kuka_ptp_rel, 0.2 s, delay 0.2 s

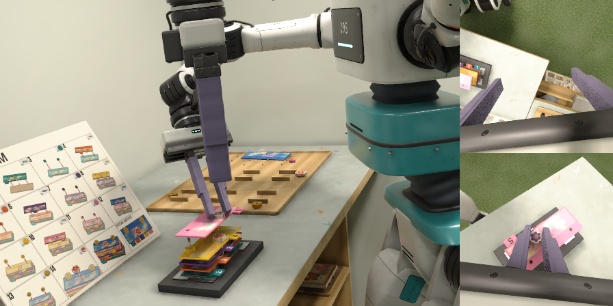R joints 91 21 -104 91 -61 49 -51, 426 77 114, -17 57 -80, 96 28 0, 21. L joints -24 124 29 96 121 -87 22, 426 397 290, 0 0 -100, 0 100 0, 128. Torso joints 348. Base. Camera 447 1102 462, -5 -97 -23, -99 8 -11

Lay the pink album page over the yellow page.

R: PTP_REL {A1 -0.58, A2 -0.04, A3 -0.38, A4 -0.13, A5 -0.28, A6 -0.54, A7 -0.35}
R: GRIP(16.9)
L: PTP_REL {A1 0.05, A2 0.05, A3 0.04, A4 -0.04, A5 0.06, A6 -0.08, A7 0.00}
